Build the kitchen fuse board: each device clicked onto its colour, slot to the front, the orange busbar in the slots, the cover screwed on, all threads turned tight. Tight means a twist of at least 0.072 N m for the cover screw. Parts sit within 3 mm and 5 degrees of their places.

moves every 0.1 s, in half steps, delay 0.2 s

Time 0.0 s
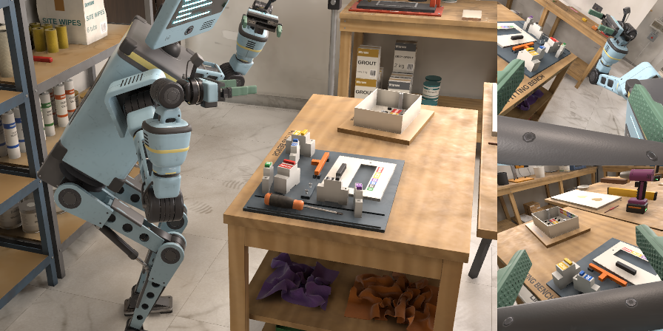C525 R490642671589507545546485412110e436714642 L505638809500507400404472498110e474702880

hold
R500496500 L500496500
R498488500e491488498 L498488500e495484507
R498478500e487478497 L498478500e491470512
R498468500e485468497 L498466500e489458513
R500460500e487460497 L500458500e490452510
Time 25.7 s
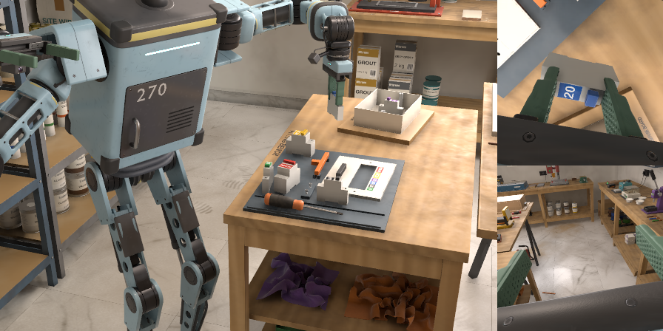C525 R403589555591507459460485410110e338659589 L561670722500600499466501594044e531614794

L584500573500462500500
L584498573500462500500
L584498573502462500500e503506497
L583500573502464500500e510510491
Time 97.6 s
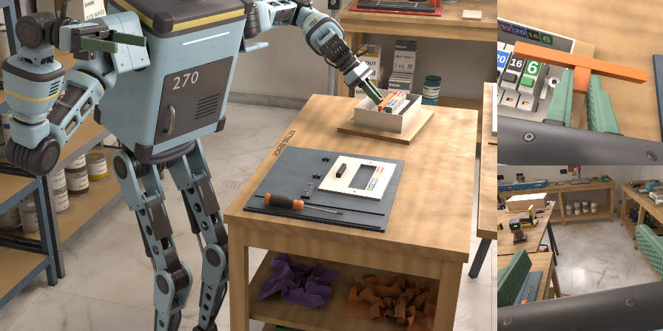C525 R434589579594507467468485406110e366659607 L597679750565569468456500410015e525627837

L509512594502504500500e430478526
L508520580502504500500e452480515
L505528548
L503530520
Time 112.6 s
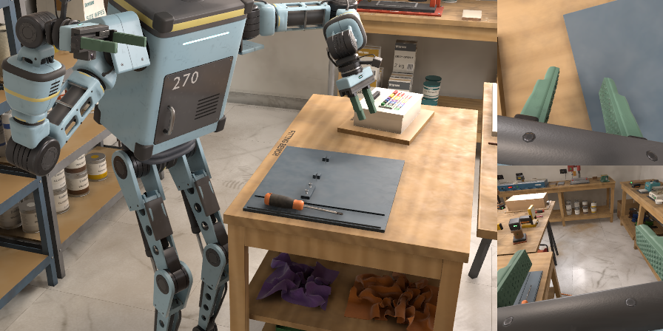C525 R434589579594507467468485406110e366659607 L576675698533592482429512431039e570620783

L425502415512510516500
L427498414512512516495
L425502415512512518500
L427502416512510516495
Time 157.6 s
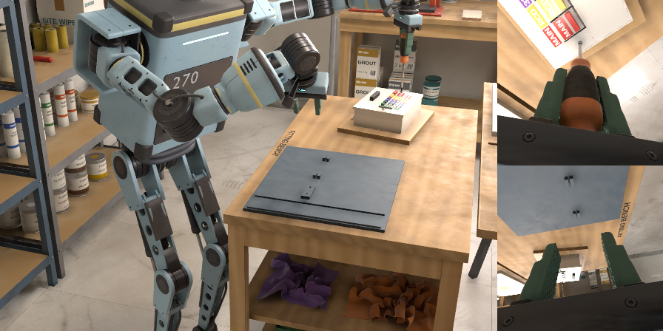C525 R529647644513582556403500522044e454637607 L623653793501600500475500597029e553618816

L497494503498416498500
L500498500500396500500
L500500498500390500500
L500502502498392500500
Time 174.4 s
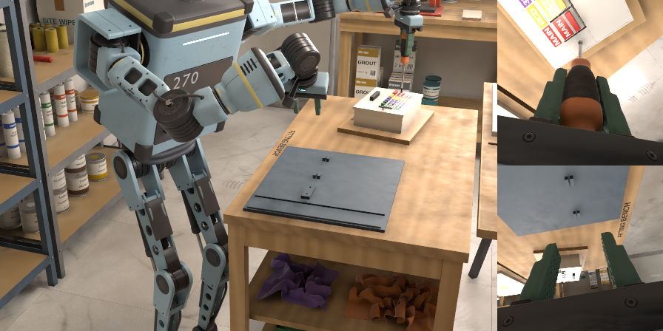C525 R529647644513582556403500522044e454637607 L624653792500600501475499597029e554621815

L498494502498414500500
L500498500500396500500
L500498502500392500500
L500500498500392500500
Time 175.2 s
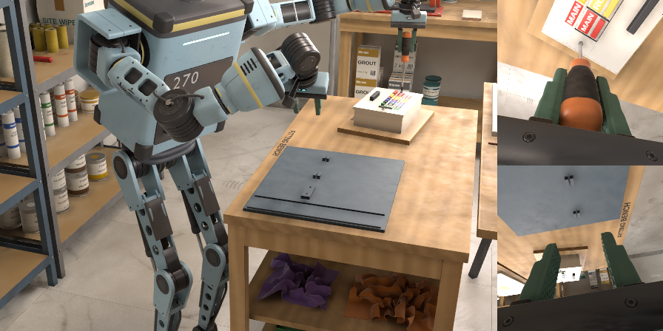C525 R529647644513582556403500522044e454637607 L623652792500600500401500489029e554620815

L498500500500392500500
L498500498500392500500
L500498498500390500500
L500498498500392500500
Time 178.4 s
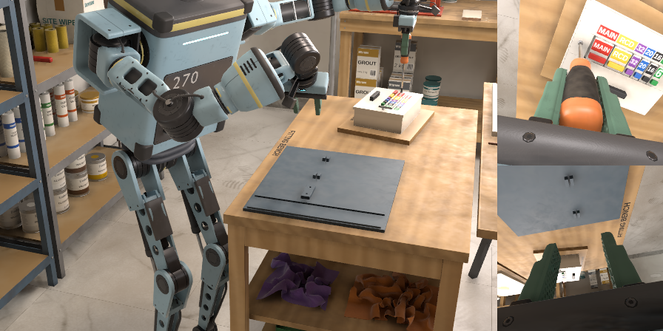C525 R529647644513582556403500522044e454637607 L623654793500600501451500413029e553619816

L503504497500608500500
L504504499500606500500
L504504501498606500500
L504504499498608500500
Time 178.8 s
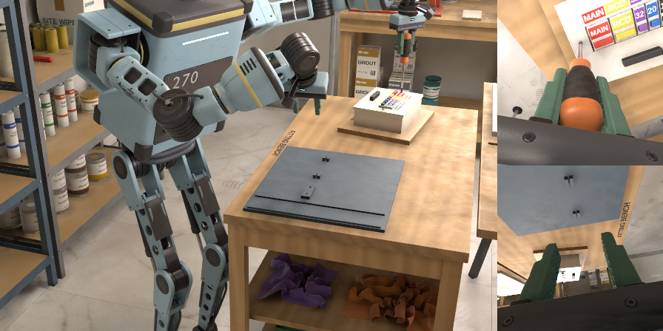C525 R529647644513582556403500522044e454637607 L623654793500600501402501482029e552618817

L503504497500602500500
L501504496500566500500
L501504496500528500500
hold
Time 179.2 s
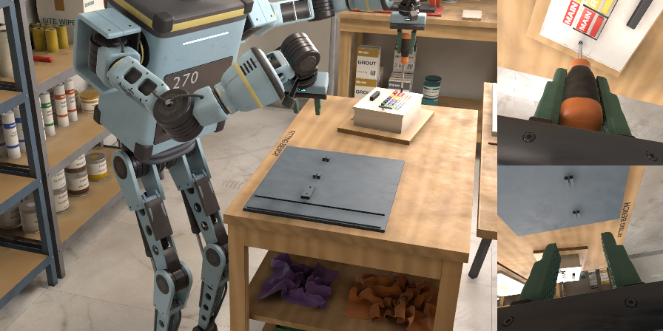C525 R529647644513582556403500522044e454637607 L623654793500600501407500536029e553619816

hold
L502504498498546500500
L502504498498584500500
L502504498498566500500
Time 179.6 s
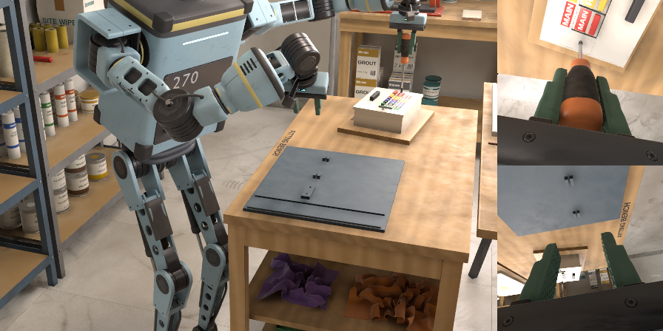C525 R529647644513582556403500522044e454637607 L623654793500600501413500549029e553619816

L502504498498528500500
hold
hold
L502504498498500500500
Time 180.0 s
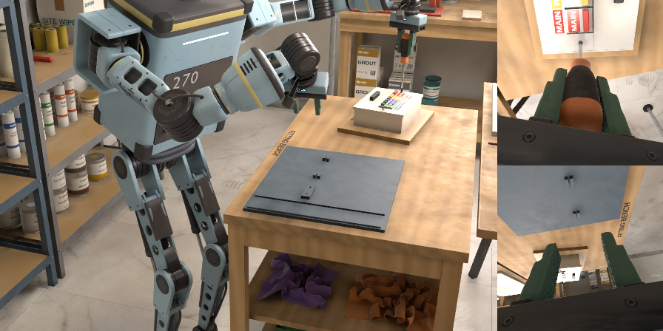C525 R529647644513582556403500522044e454637607 L623654793501600501429500570029e553619816

L502502498498498500500
L500492498
L500482498498492500500
L502484498498458500500
L500494498500422500500
L500500500500406500500
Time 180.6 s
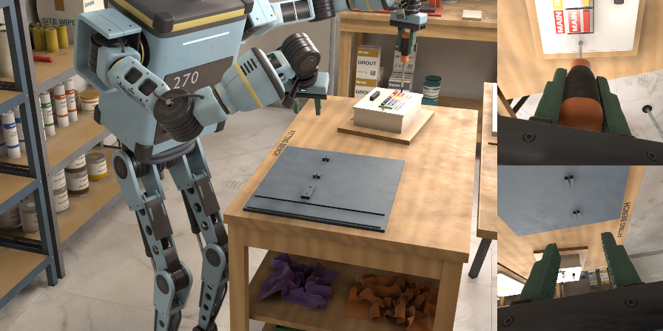C525 R530647644513582556403500522044e454637607 L624651792500600500425500566029e554620815

L500498502500404500500
L500500502498402500500
L500496500498410500500
L498480498500442500500
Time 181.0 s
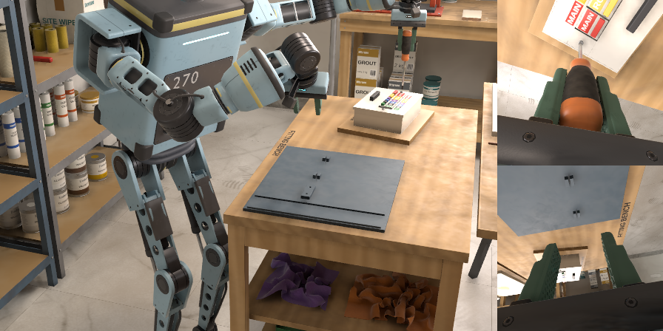C525 R530647644513582556403500522044e454637607 L624651792500600500400500494029e554620815

L494466491500476500500
L481468470500482500500
L467482444500472500500e495488507
L456494432500466500500
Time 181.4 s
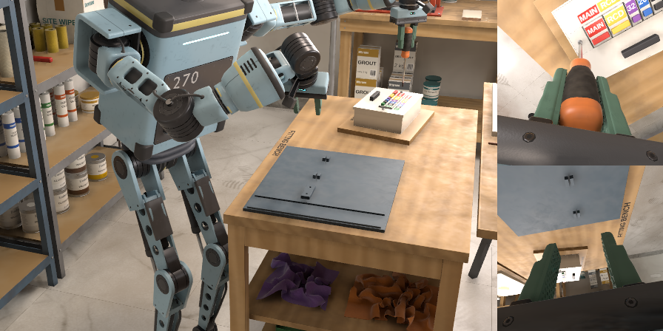C525 R530647644513582556403500522044e454637607 L622646790500600500406500465029e555621814

L452498427500466500500
L457500428498466502500
L459502427498464502500
L455502428498464500500
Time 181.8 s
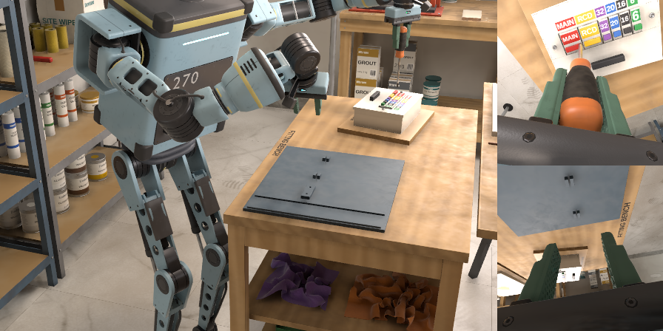C525 R529647644513582556403500522044e454637607 L613645775501600501418501442029e554620815

L454500426500464500500e512512483
L455498428500466500500e515508478
L461498435498468500500e515504478
L470504451498476500500e512500483
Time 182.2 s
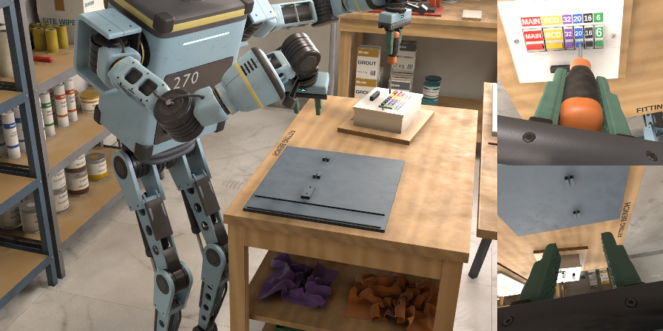C525 R529647644513582556403500522044e454637607 L604645761501600501434501425029e557623811

L482510465500484502500
L492504483
L497500497500496500500
L498500500
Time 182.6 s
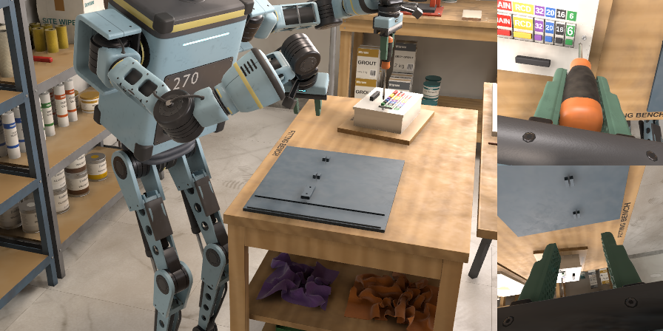C525 R530647644513582556403500522044e454637607 L599646751500600501447501415029e559624808

hold
L500502500
L504512499
L503522497
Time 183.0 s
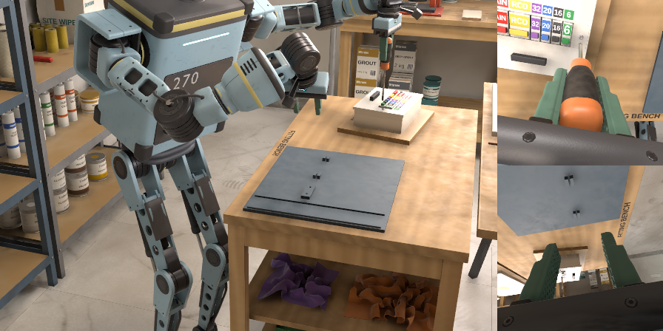C525 R529647644513582556403500522044e454637607 L599646751500600500448501415029e559624808

L502524498
L502520500
L502520500
L500522500
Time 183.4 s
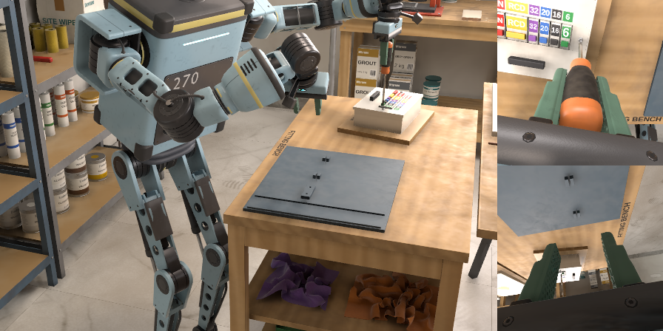C525 R530647644513582556403500522044e454638607 L599651750500600501448501415029e558624809

L500514500
hold
hold
hold
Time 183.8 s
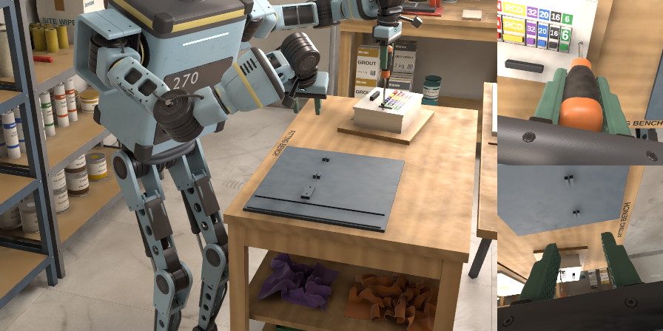C525 R529647644513582556403500522044e454637607 L599653750501600500448501415029e557624810

L500510502500542502500
L501510504500584502500
L502510500502600502500
L502508500502602502500
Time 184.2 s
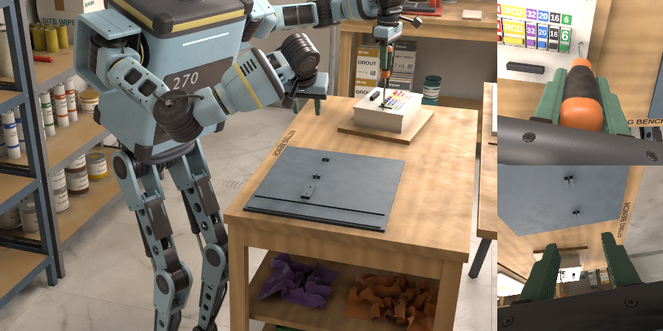C525 R529648644513582556403500522044e454638607 L599653751501600500432500427029e557624810

L502508500502602502500
L498508502500600500500
L498508498502602500500
L500508498502602502500
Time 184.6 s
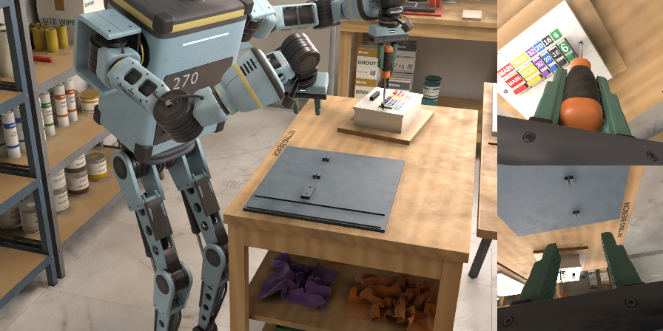C525 R529647644513582556403500522044e454638607 L600653751501600500400501492029e557624810

L502508498503602503500
L502508500501602504500
L498508500500602502500
L498508498502602502500
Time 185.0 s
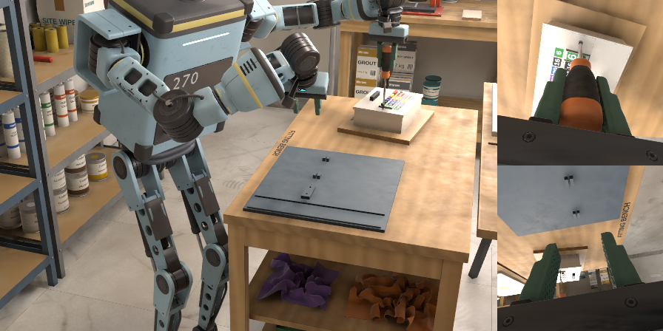C525 R529647644513582556403500522044e454638607 L600653750501600500421501561029e558624810

L498508498502600502500
L500508498503602503500
L498508498503602503500
L496508501502594502500
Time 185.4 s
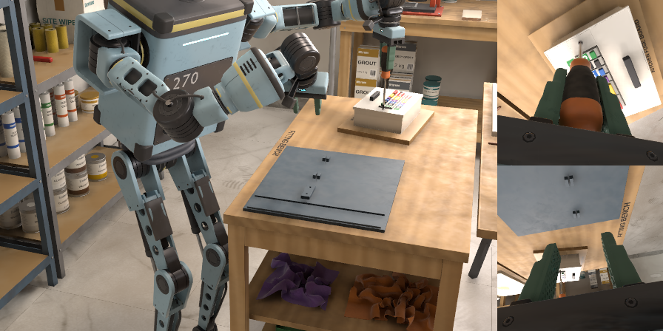C525 R529647644513582556403500522044e454638607 L600653750502600500493500600029e558625810

L497508503500560502500
L498508502501522504500
hold
hold
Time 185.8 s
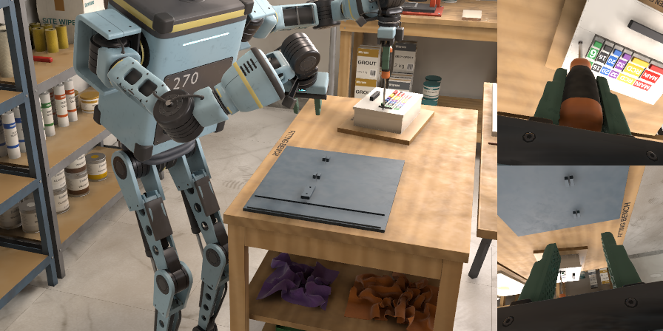C525 R529647644513582556403500522044e454637607 L600653750502600499537500593029e557624810

L498500500
L498494500503494503500
L498492502501456504500
L496494501500414502500
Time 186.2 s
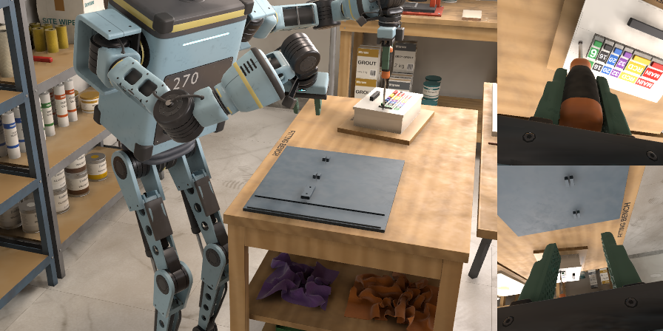C525 R530648644513582556403500522044e454638607 L600653750502600499537500593029e558625809

L498498500500394500500
L500500500500392500500
L500500502498392500500e498492502
L500500502498392500500
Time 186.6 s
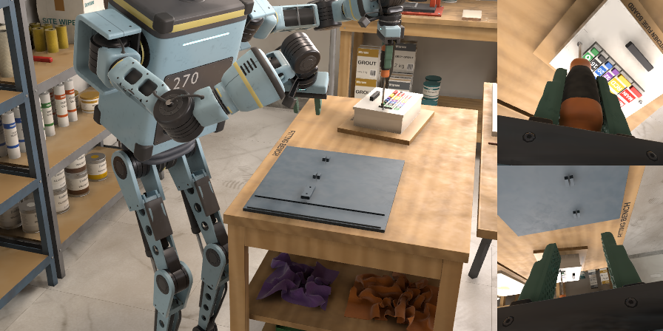C525 R529647644513582556403500522044e454637607 L600652750501600501476500597029e558625809

L501498504498392500500
L500502502498392502500
L498500498500392500500
L498500498500392500500
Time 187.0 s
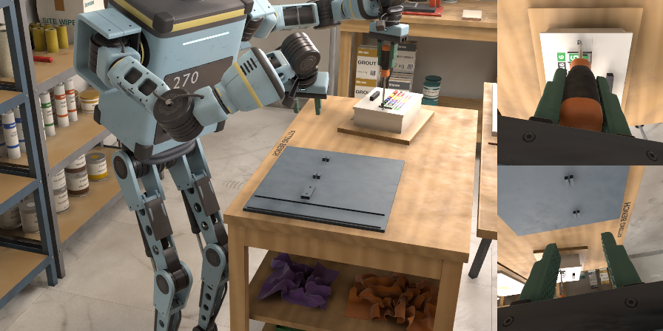C525 R529647644513582556403500522044e454637607 L600652751500600500414500551029e558624810

L498500498500392500500
L498500502498390500500
L498500502498390500500
L500498498500392500500
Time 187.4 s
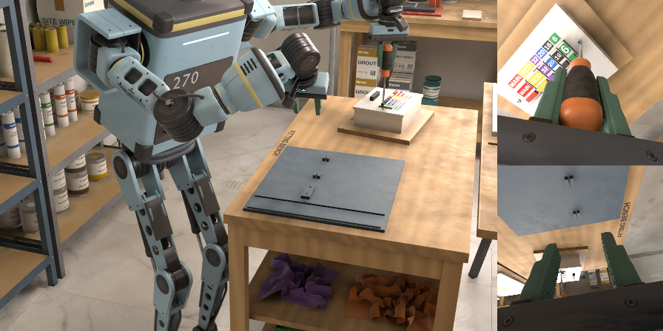C525 R529647644513582556403500522044e454637607 L599652751500600500404500473029e558624810

L502500498500392502500
L500500498500390500500
L498500500500390500500
L498500498500392500500
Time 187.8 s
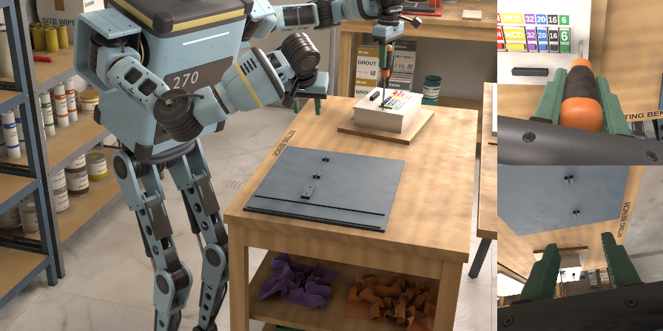C525 R530647644513582556403500522044e454637607 L599652751500600500453500412029e558625809

L498500500498392500500
L500500500498392500500
L500498498500392500500
L502500498500392502500e502496498
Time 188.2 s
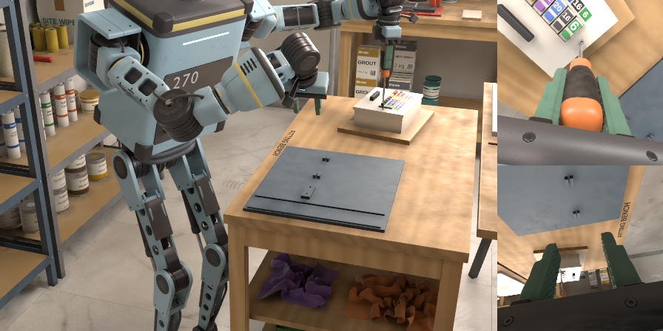C525 R530647644513582556403500522044e454637607 L599652751501600500531500405029e558625810

L500500498500390500500
L502498502498398500500
L502502500498436500500
L503502495500478500500
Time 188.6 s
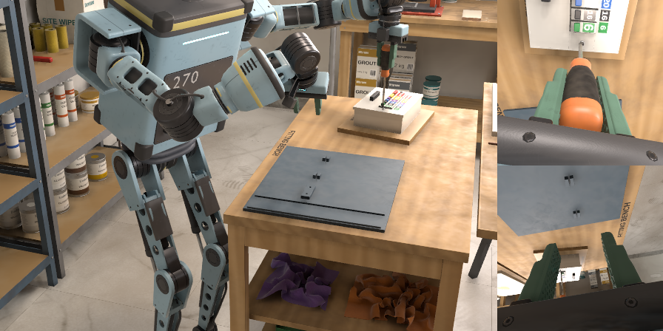C525 R529648644513582556403500522044e453637607 L599652750500600500593500464029e558624809

L503508495
L502512500500506500500
L498510502500544500500
L500508502500586500500
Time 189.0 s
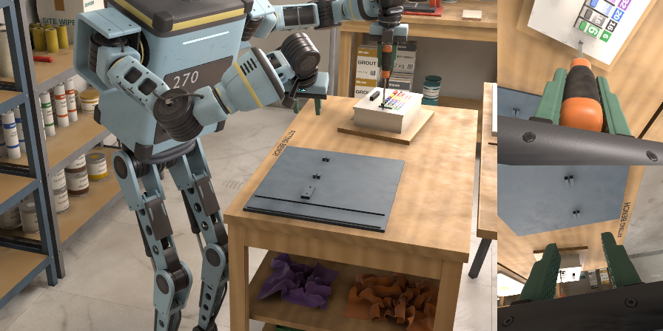C525 R529647644513582556403500522044e453637607 L600653750501600500596500472029e558624809

L502508500502606502500
L502508500502610502500
L500508500502610500500
L499508504500612498500
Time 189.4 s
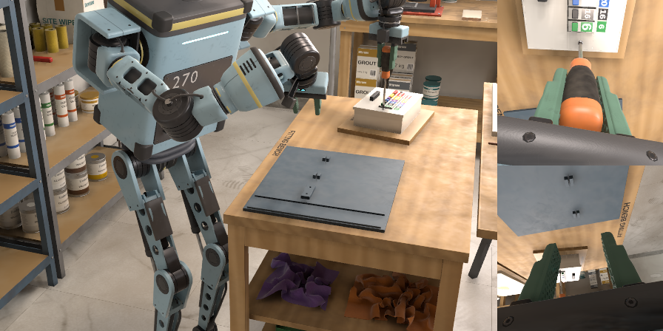C525 R529648644513582556403500522044e453637607 L600653750500600500556500417029e558625809

L502508502500612500500
L502508500502610500500
L502508500502610500500
L502508502500610500500
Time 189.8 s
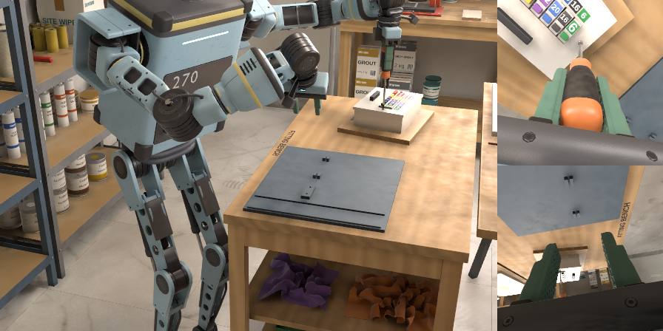C525 R529647644513582556403500522044e453637607 L600653750500600500489500401029e558625809

L502508502500610500500
L504508499500610500500
L504508499500610500500
L500508500500610498500
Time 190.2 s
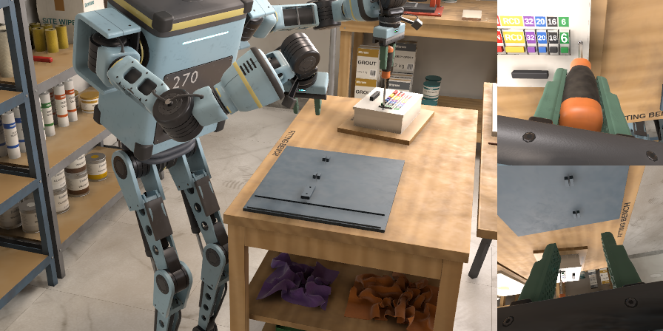C525 R529647644513582556403500522044e453637607 L600653750500600500415500447029e558625809

L500508500500612498500
L502508500500612500500
L506508499500612502500
L502508498500610500500
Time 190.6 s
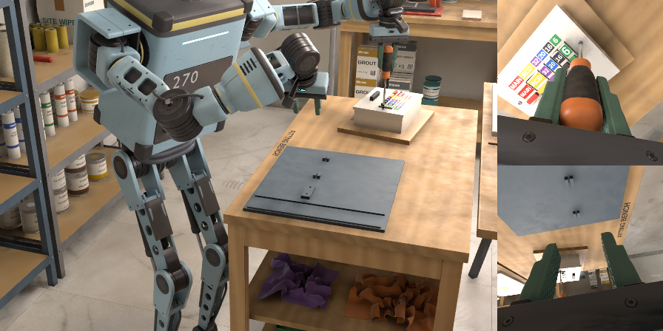C525 R529647644513582556403500522044e453637607 L600653750501600500401501515029e558625809

L502508498500610500500
L502508498500610500500
L502508498500612500500
L500508498500610500500
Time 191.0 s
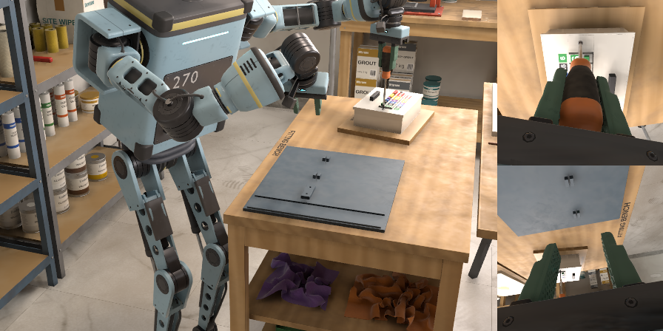C525 R529647644513582556403500522044e453637607 L600653750500600500451500587029e558625809

L500508498500612500500
L499508496502604500500
L500508498500566500500
L498508498500526500500
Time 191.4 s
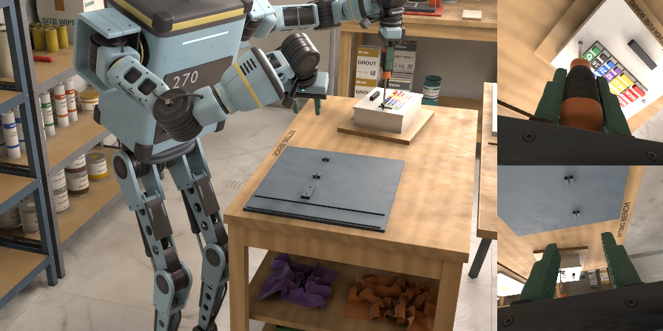C525 R529647644513582556403500522044e453637607 L600653750500600500518500598029e558625808

hold
hold
L500500500
L502494498500492502500
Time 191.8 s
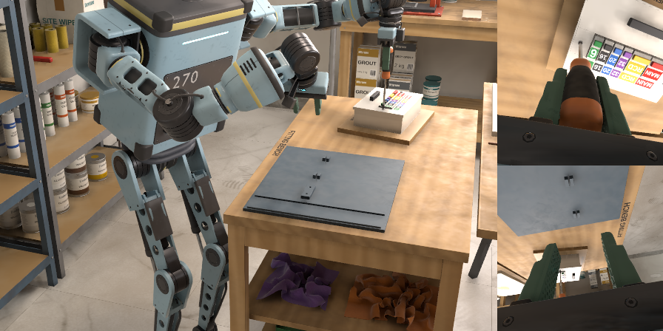C525 R529647644513582556403500522044e453637607 L600653750501600500537499593029e558625809

L502492502498456502500
L500494502498416500500
L498498500500396500500
L498500500500392500500
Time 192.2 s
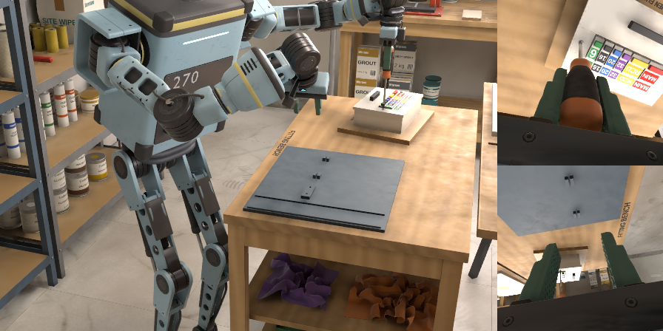C525 R530647644513582556403500522044e454637607 L601652750500600500516500599029e558625808

L500500502498392500500
L500500502498392500500
L500500500500390502500e500492502
L500500500500392502500
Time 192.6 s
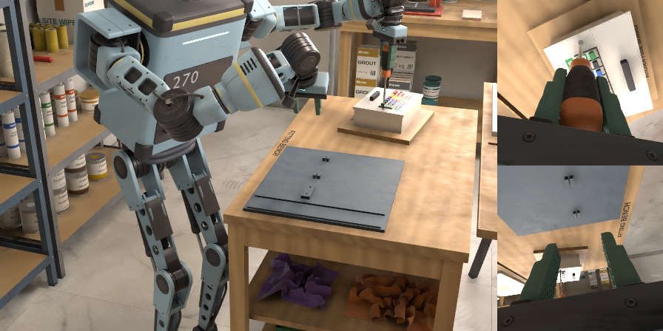C525 R530647644513582556403500522044e453637607 L600652750501600500440500580029e558625808

L501498504498392500500
L501498504498390500500
L498502500500390500500
L496502499500392500500
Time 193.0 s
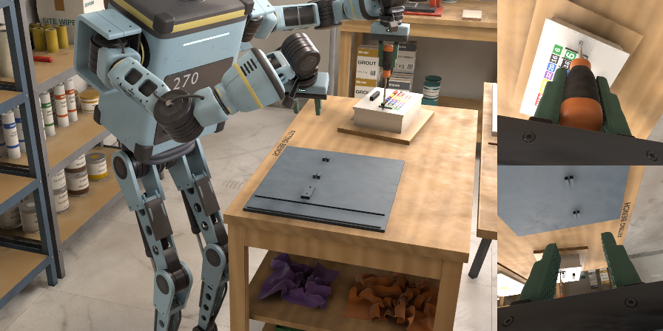C525 R530647644513582556403500522044e454637607 L600652751500600500401500513029e558624809

L497500497500392500500
L498498498500390500500
L498500498500390500500
L498500500498392500500
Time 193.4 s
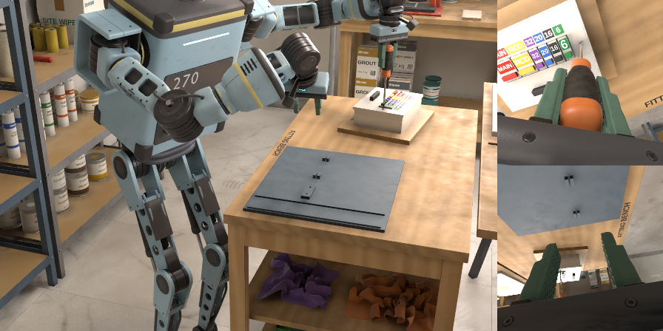C525 R529647644513582556403500522044e454637607 L600652750500600500422500437029e558624809

L498500500498392500500
L502500498500392502500
L502500498500390502500
L500500498500392500500
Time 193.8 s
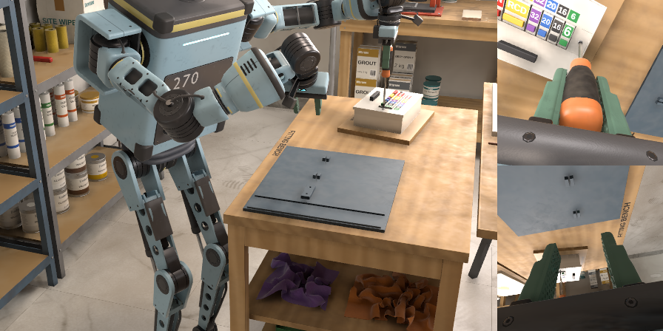C525 R529647644513582556403500522044e454637607 L599652750501600500492500400029e558625809

L500498500500392500500
L500498498500392500500
L500500500498392500500
L502502498500400500500
